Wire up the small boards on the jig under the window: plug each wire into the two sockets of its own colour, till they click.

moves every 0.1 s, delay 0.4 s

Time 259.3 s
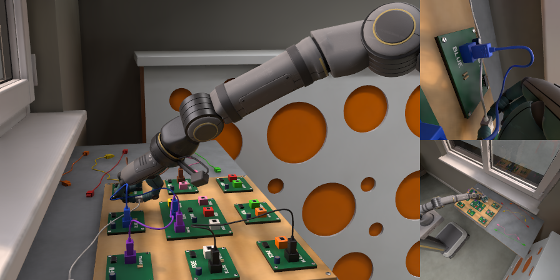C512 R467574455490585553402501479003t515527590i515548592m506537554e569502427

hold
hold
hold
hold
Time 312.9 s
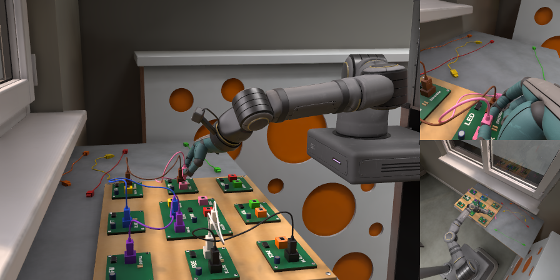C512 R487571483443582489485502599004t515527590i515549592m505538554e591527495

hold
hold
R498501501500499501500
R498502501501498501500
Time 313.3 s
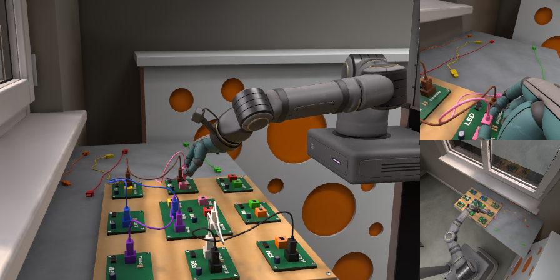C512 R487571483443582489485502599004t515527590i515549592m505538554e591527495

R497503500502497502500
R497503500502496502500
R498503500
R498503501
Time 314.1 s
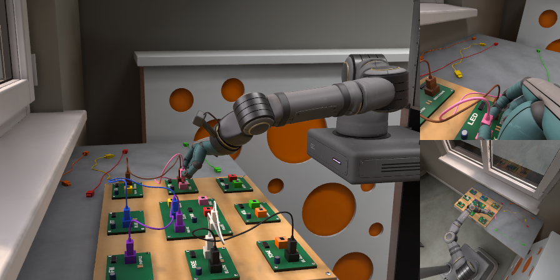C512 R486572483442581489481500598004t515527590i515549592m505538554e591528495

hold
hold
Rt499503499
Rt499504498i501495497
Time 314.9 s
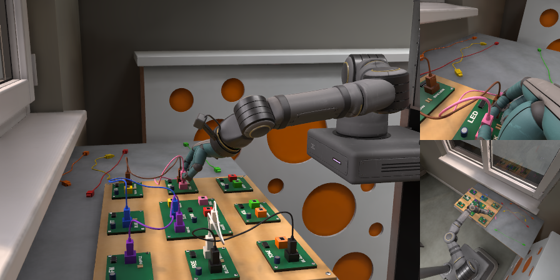C512 R486573483442580489481500598004t515527590i515549592m505538554e592529495

R499503501502498500500t500508497i501491495
R499504501503497500500
R499505501503496500500t501510495i502489493
R499507501503496500500t501512494i503487492
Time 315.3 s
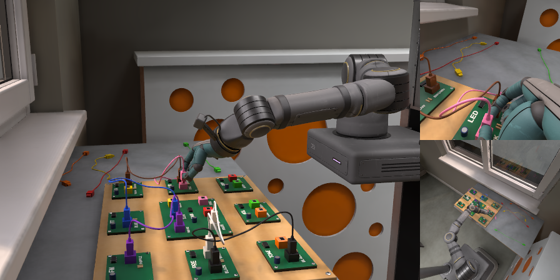C512 R486573483442580489481500598003t514528590i516549592m505538553e592529495

R499508501503496500500t501514493i503486491
R499508501502497500500t501516492i503484490
R499508501t501518490i504483488e503509501
R499508501t501519489i504482487e502508501
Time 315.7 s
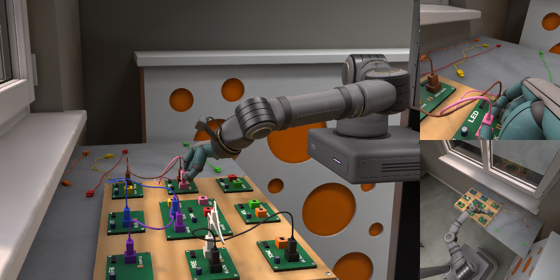C512 R486573483442581489478497597003t515528589i516549591m505538553e592529495

R499508501
R499509501
R499510501
R499511501
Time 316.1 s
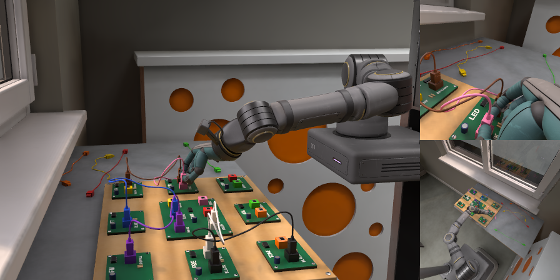C512 R486574483442581489475495597003t515527590i515549591m505538553e593530495

R499512501t502519490
hold
R498512501
hold
R498511501500500499500
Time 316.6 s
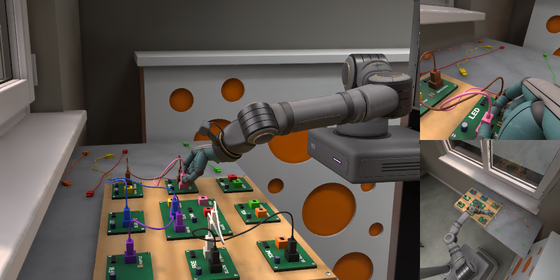C512 R486575483441580489475495597003t516528589i516549591m505538553e593531495

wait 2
R498510501t500518491i503482489
R499505500t500509496i501491495
R499499500500500500500t500499500i500499500
R499498500i500501500
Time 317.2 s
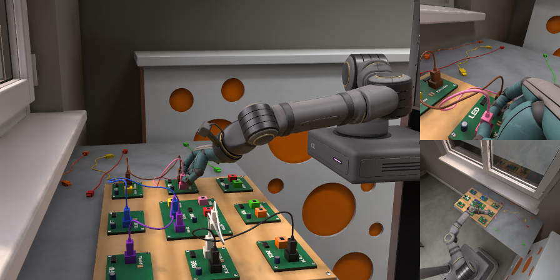C512 R486575483441580489474495597003t517528589i516549591m505538553e593532495

Rt500498500i501502500
Rt499497500i500502500
R500497501t500498500
R502494501t500500501i500501500
R505489502t500501500
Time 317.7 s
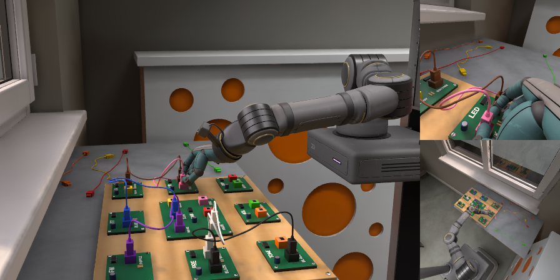C512 R486575483442580489475494597004t517527589i515550591m505538553e593532495

R509483502
R512477503
R512475503i500501500m500500501
R511477504t499500501i499502500m500499505
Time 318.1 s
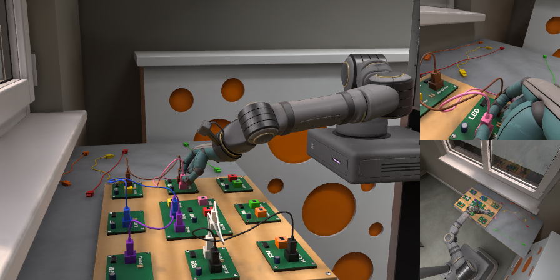C512 R486574483441580489474494597007t517525589i516552591m505538553e594531495

R507484503t498499501m500498506
R504491502t498499501m500499506
Rm500500505
hold
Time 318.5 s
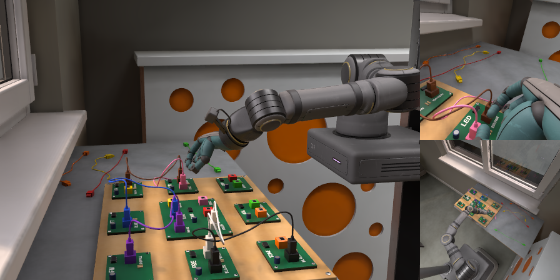C512 R490568483441580489474495596007t517526589i516552591m505538553e598528494

hold
Rm500500501
R500498501t499497500i499503500
R500491501t499495501i499505500
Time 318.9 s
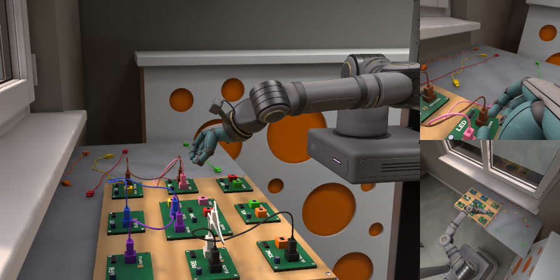C512 R491565484441580489474494597008t515525590i515554591m505536561e600526494

R499482501500498500500
R499470501502493499500
R499462502505486497500t500499500
R498457503507481496500e513472503
R498458506508477496500
R494465515508476496500
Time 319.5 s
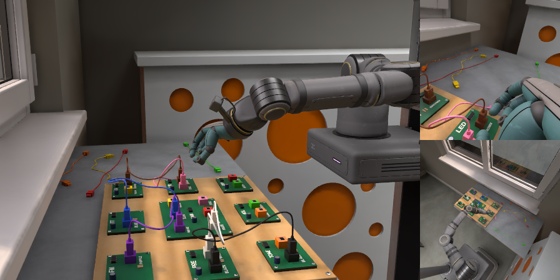C512 R491563484441580489474495596014t514521591i514558591m505536562e600525494

R492475525509475496500
R489486534509475496500
R488494539509475496500
R487498541509475496500
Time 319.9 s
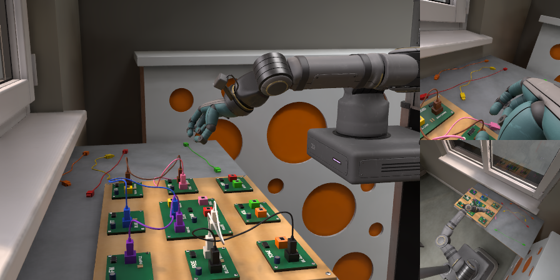C512 R491551484446583484459490591015t514520591i514559591m505536562e603517495

R487500541509475495500
R487502541509475495500
R487506539509475495500
R489516533509474496500
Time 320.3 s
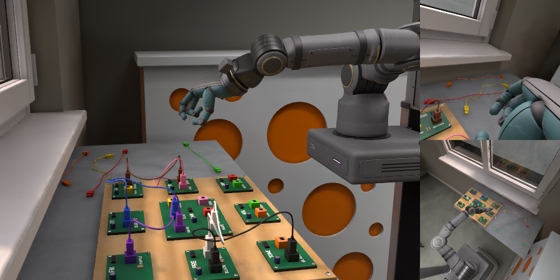C512 R489545492455587479436485576015t514520591i514559591m505536562e605505498

R492525525509474496500
R495532515509474496500
R497536508509475496500
R498540502508477496500
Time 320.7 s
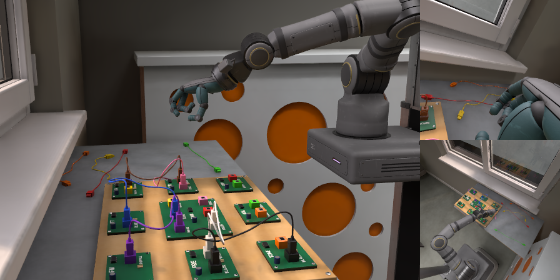C512 R485546504465591477418483555015t514520591i514559591m505536562e599488507

R498544500507480497500
R499543499504486498500
R500539499
R500531500
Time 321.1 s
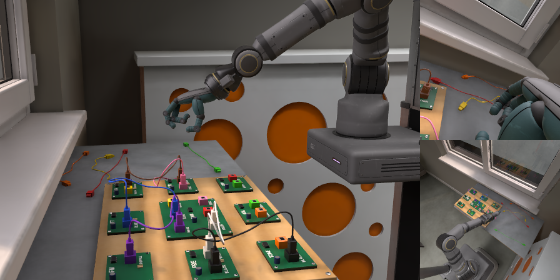C512 R483555510476594478406483530015t514520591i514559591m505536562e587475521

R501524500
R500515500
hold
hold
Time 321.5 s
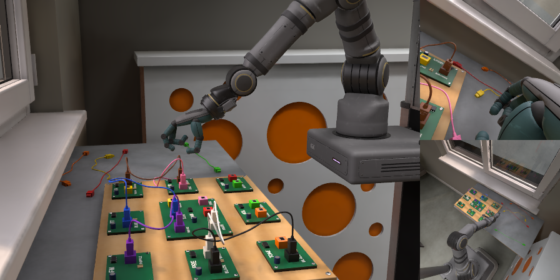C512 R483568510482596480402484512015t514520591i514559591m505536562e574474529

R500501501
hold
hold
hold
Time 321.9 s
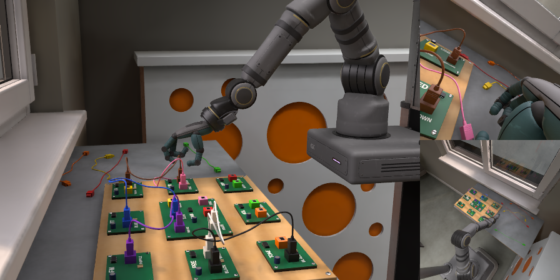C512 R483574510482596480402484512015t514520591i514559591m505536562e571477529

hold
R499507500499499501500
R497513499498499502500
R496519498497499503500
R496521497497499503500
R497518497
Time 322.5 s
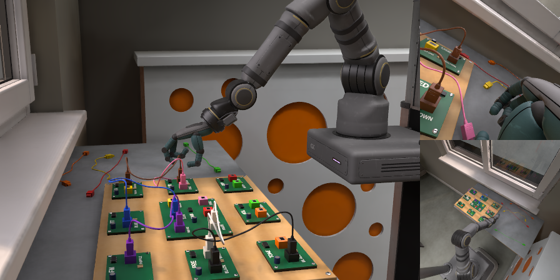C512 R483574510482596480402484512015t514520591i514559591m505536562e570477529

R498516498
R498512499499500501500
R498510499
hold
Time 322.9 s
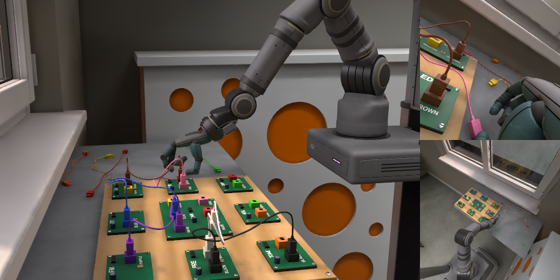C512 R482579509480595477402482511015t514520591i514559591m505536562e567479530

R499504500
hold
hold
hold
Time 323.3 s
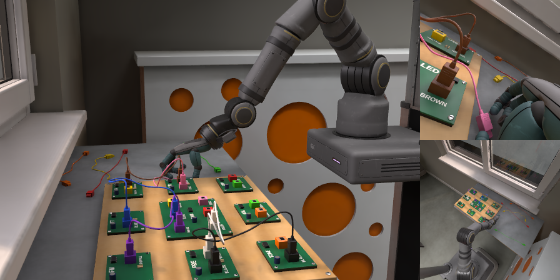C512 R482583509479595476402481511015t514520591i514559591m505536562e564482529

Rt501504500i501495500
hold
Rt500504501i500495500
Ri500495500
Ri501495500
Ri501497500
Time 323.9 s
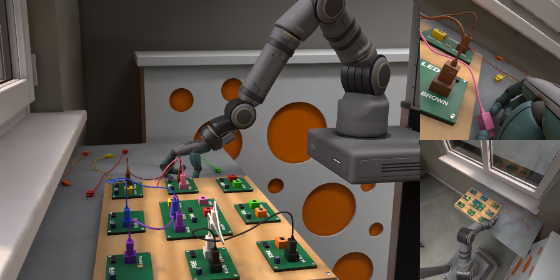C512 R482584509479595476402481511012t514522590i514557592m505536562e563482529

Rt500501499i501498498
Rt500505498i501495497m500500498
Rt500507497i501492496m500500497
Ri501493497
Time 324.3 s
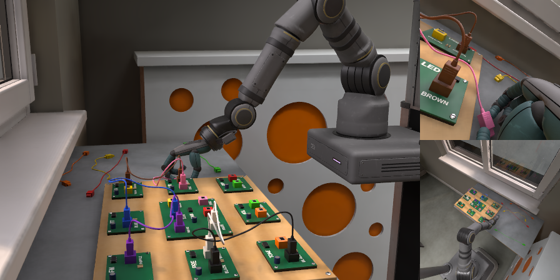C512 R482584509479595476402481511007t515524590i515552592m505536562e563482529

R500500501t501509497i501492497m500500497
hold
Rm500500497
Rt501508497
